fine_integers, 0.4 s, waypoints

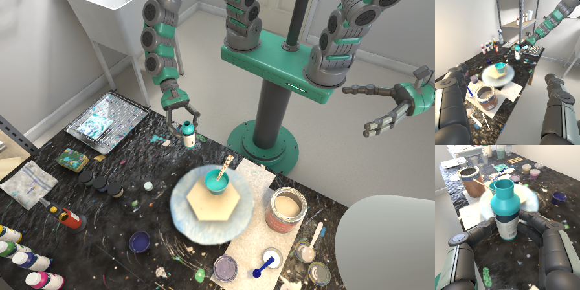R 688 -22 945, 42 75 -51, 88 -48 1, 31, tips 0 -25 145, 12 24 147, -12 22 146. L 484 388 1137, 59 -76 -29, -81 -58 -13, 126, tips 0 75 145, 12 -74 147, -12 -74 147. Camera 1022 360 1592, -45 -34 -83, -59 81 -1
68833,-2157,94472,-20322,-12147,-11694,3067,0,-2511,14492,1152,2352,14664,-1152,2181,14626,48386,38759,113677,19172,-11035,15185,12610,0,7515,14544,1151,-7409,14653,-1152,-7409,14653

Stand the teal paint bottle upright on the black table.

66160,-5930,85675,-19963,-11324,-12443,1577,0,-799,13928,1152,874,14172,-1151,958,14237,48401,38732,113673,19180,-11038,15179,12610,0,7515,14544,1152,-7409,14653,-1152,-7409,14653
